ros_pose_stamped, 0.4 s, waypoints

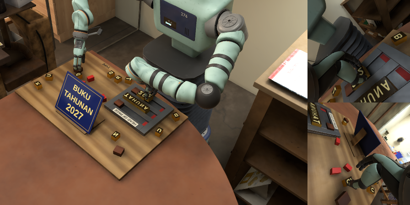R 429 -270 838, 0 0 -100, 87 50 0, 42, tips 13 12 105, 17 67 106, 4 67 105. L 329 53 802, 10 0 -99, 99 0 10, 25, tips 12 -20 104, 18 -58 106, 4 -59 105. Base. Camera 1137 648 1771, -58 -41 -71, -64 76 9
right_pose: {position: {x: 0.4288, y: -0.2701, z: 0.8384}, orientation: {x: 0.500, y: 0.866, z: -0.001, w: 0.001}}
right_gripper: {position: 0.0423}
right_thumb: {thumb_x: 0.0131, thumb_y: 0.0119, thumb_z: 0.1046}
right_index: {index_x: 0.0175, index_y: 0.0668, index_z: 0.1055}
right_middle: {middle_x: 0.0038, middle_y: 0.0670, middle_z: 0.1053}
left_pose: {position: {x: 0.3286, y: 0.0528, z: 0.8019}, orientation: {x: 0.706, y: 0.706, z: 0.038, w: 0.035}}
left_gripper: {position: 0.0252}
left_thumb: {thumb_x: 0.0124, thumb_y: -0.0204, thumb_z: 0.1043}
left_index: {index_x: 0.0183, index_y: -0.0578, index_z: 0.1057}
left_middle: {middle_x: 0.0038, middle_y: -0.0586, middle_z: 0.1050}
base: {forward: 0.0000, left: 0.0000, turn_left: 0.000}

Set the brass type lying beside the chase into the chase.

right_pose: {position: {x: 0.4288, y: -0.2701, z: 0.8384}, orientation: {x: 0.500, y: 0.866, z: -0.001, w: 0.002}}
right_gripper: {position: 0.0426}
right_thumb: {thumb_x: 0.0132, thumb_y: 0.0117, thumb_z: 0.1046}
right_index: {index_x: 0.0175, index_y: 0.0669, index_z: 0.1055}
right_middle: {middle_x: 0.0038, middle_y: 0.0666, middle_z: 0.1053}
left_pose: {position: {x: 0.3281, y: 0.0512, z: 0.7961}, orientation: {x: 0.704, y: 0.709, z: 0.041, w: 0.032}}
left_gripper: {position: 0.0104}
left_thumb: {thumb_x: 0.0137, thumb_y: -0.0350, thumb_z: 0.1004}
left_index: {index_x: 0.0177, index_y: -0.0468, index_z: 0.1028}
left_middle: {middle_x: 0.0038, middle_y: -0.0545, middle_z: 0.1036}
